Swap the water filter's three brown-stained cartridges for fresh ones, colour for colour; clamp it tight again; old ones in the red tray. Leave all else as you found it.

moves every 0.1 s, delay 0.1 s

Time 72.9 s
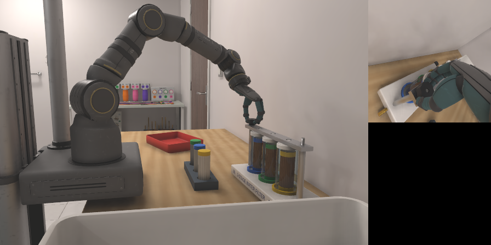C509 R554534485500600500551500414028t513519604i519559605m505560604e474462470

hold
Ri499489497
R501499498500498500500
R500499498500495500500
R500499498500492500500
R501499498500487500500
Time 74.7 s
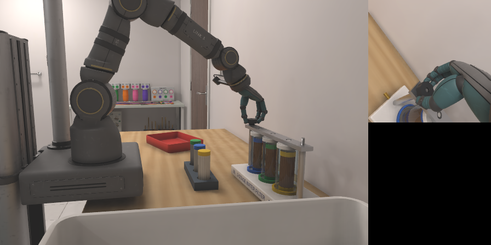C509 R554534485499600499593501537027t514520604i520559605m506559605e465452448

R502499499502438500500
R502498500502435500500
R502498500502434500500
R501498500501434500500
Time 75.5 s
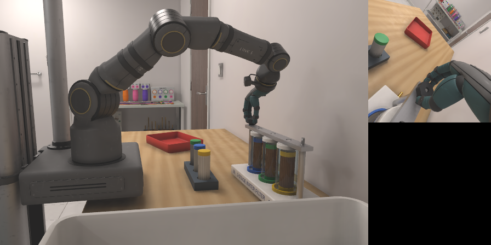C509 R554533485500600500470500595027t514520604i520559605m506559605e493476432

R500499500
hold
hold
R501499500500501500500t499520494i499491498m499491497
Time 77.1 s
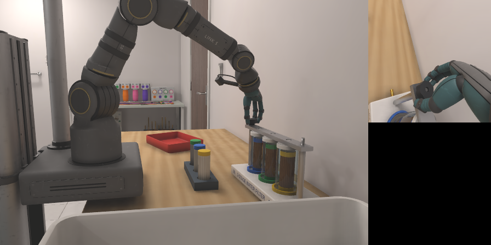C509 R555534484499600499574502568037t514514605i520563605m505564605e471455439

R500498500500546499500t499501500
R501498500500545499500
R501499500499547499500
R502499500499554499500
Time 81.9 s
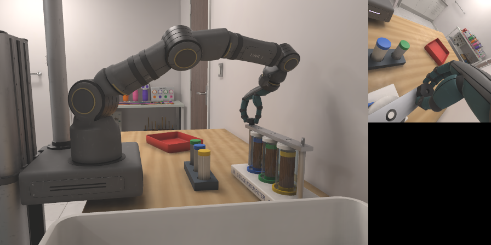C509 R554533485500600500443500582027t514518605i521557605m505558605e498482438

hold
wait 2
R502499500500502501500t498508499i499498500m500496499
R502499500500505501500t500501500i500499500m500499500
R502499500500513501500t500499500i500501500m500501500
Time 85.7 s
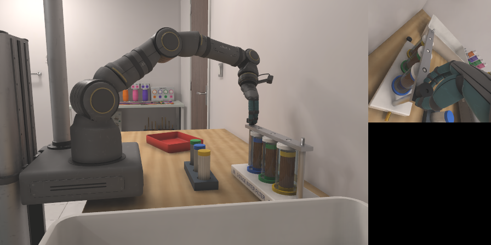C509 R554533485500600500486500401030t513517605i520560606m505560606e486476477

R500500499500479500500t500512498i500496499m500497499
R501499499500462500500t501518496i499494498m500495498
R501499499500446500500t501518495i499493498m500494497
R501499499500436500500t500518495i499492498m500493497
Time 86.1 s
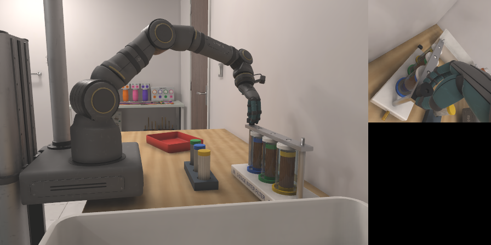C509 R555533485500600500517500401028t513518605i520558605m505559605e481471476

R500499499500432500500m500493498
R501499499500432500500
R500499499501433500500
R500499499501437500500
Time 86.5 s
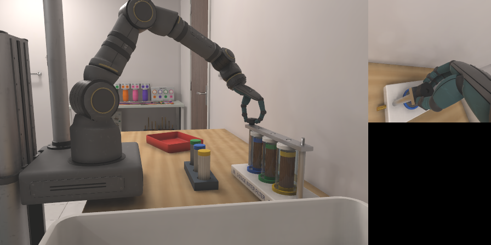C509 R555533485500600500583500444027t513519605i520558605m505559605e468457466

R500499499501442500500
R500499499500447500500
R501499499500451500500
R501500498500453500500
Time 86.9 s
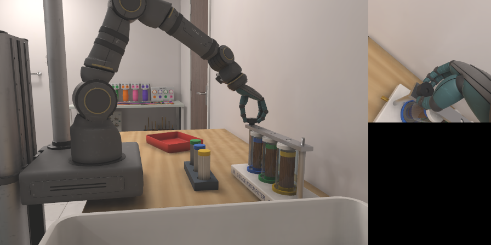C509 R554533485499600500599501510027t513519604i520559605m505559605e463452455

R501500498501452500500
R501499499501448500500e525510462
R501499499502443500500
R501498500502438501500
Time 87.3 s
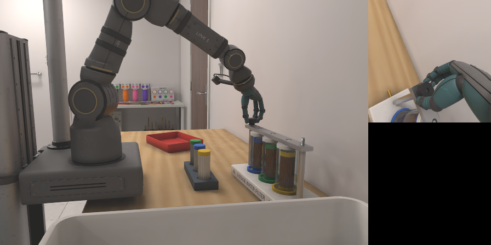C509 R554533485500600498576501565027t513519604i520559605m505559605e467453445

R501498500502434501500
R501498500502432501500
R501498500502431501500
R501498500501432501500
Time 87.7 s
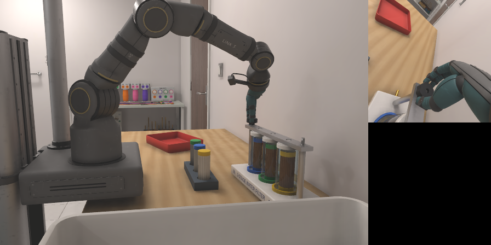C509 R554533485501600499508501600027t513519604i520558605m505559605e482463433

R500499500501437501500
R500499499500457501500
hold
Rt498517496
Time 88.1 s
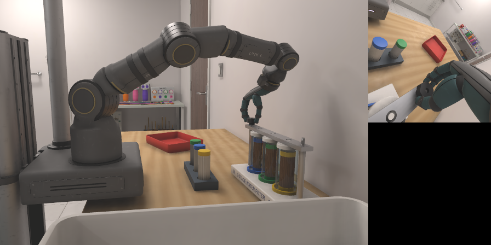C509 R554533485500600500445500583027t514519605i520558605m505559605e497480438

hold
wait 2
Rt499516496i499493498
R500499500500502500500t499508499i499497500m500497499
R500499500500505500500t500499500i500501500m500501500
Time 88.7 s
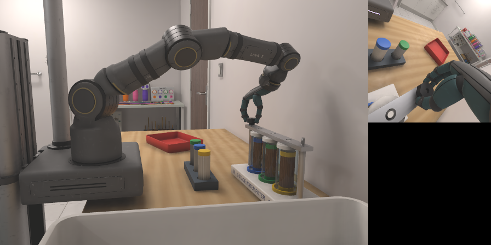C509 R554533485500600500443500582027t513519605i520558605m505559605e498481439

R500499500500513500500
R500499501500523500500t500499500i500501500m500501500
R500499500500539500500t500499500i500502500m500502500
R500499500501554500500t500497500i500504500m500503500
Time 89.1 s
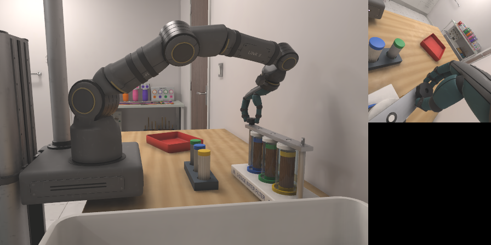C509 R554533485500600500454500589031t513516605i520560605m505560605e496478436

R500499500501564500500t501497500m500503500
R500500500500567500500
R501500499500568500500t500499500
R501501498499567500500t499501500m500501500
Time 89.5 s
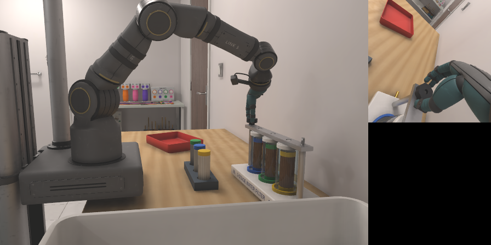C509 R554533485500600500523500597038t514513605i520563605m505563606e481463433

R501500498500561499500
R501499499500554499500
R501498500500549499500
R501498501500547499500
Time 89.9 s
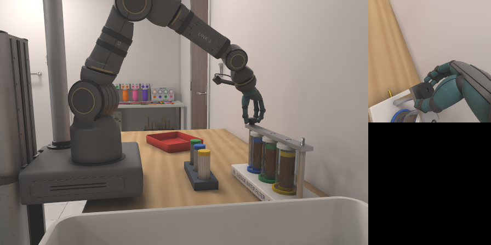C509 R554533485499600499583501555037t513514605i520564605m505564606e467453444

R501499501500546499500
R502499500500547499500
R503499499499554499500
R503499498498561499500
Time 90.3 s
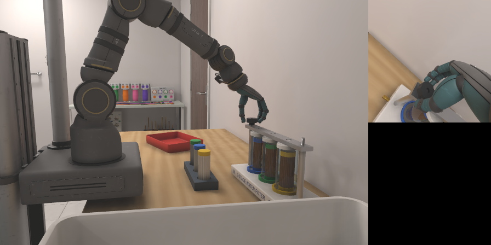C509 R554533485499600501600501502037t513514605i520564605m505564606e463452454

R502499499498567499500
R501499499498568499500
R500499499499569500500
R500500499499569500500
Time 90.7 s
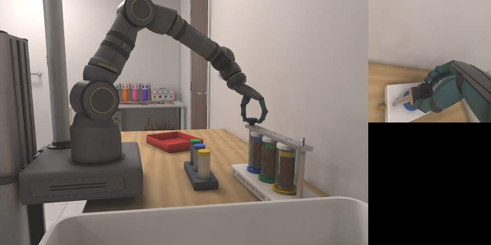C509 R555533485500600501574501433037t513514605i520564605m505564606e469457466

R499500499499568501500
R499501500499562501500
R499501500499542501500
R499500499500521500500
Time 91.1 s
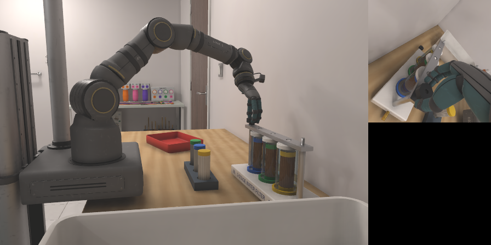C509 R555533485500600500501500400037t513514605i520564605m505564606e482472476

R499499499500506500500
hold
hold
R501500499500499500500t500505500i500496500m500496500
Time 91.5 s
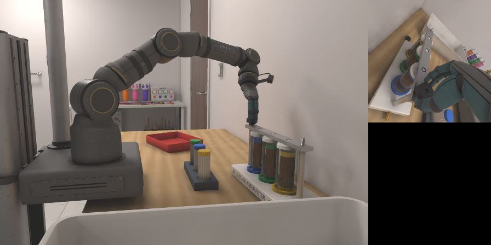C509 R554533485500600500482500402037t513514605i520564605m505564606e486477477

R501500499500498500500t500506500i500495500m500495500
R500499499500496500500t500506500i500495500m500494500
R500499499500494500500t500501500i500494500m500494500
R500499499500487500500t500504499i499498499m500499499
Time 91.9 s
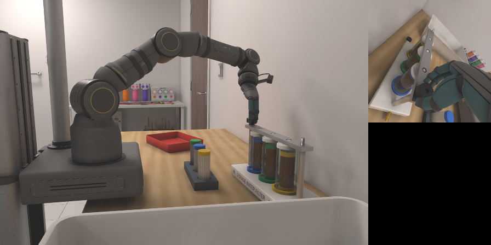C509 R554533485500600500485500401030t513517605i521559606m505560606e486477477

R500499499500478500500t500510498i499496499m500497498
R500499499500462500500t501517496i499495499m500495498
R500499499500447500500t501517496i499493499m500493498
R500499499500436500500t500517496i499492498m500493498
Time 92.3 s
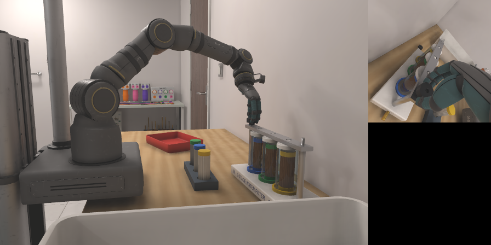C509 R555533485500600500517500401028t513518605i520558605m505559605e481470476

R500499499500433500500
R500499499501432500500
R500499499501433500500
R500499499500437500500
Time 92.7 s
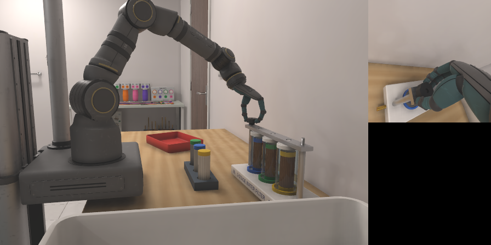C509 R554533485500600500583500444027t513518605i520558605m505558605e468457466

R500499499500442500500
R500499499500447500500
R500499499501451500500
R501499499501455500500
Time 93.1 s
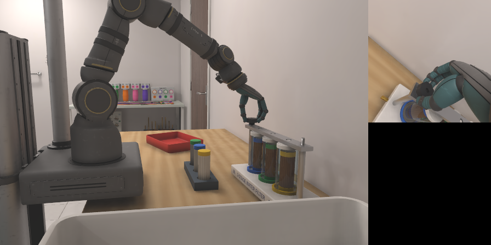C509 R554533485499600499599501511027t513520605i520559605m505559605e463452455

R501500499501454500500
R501500499501450500500
R501499499501444501500
R501498500502438501500e539523464
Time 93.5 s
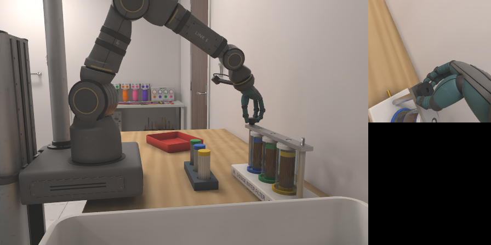C509 R554533485500600498578501563027t513520605i520559605m505559605e467453446

R501498500502434501500
R501498500502432501500
R500498500502432501500
R500499500501432501500
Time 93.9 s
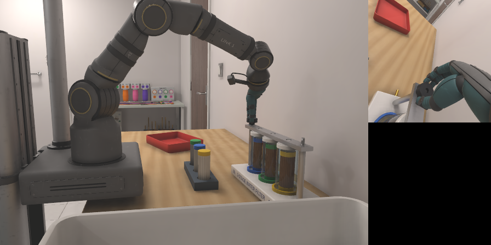C509 R554533485501600499510501600027t513519605i520558605m505559605e481462435

R500499499501436501500
R500499499500455501500
R500499499500477501500t498516496
hold
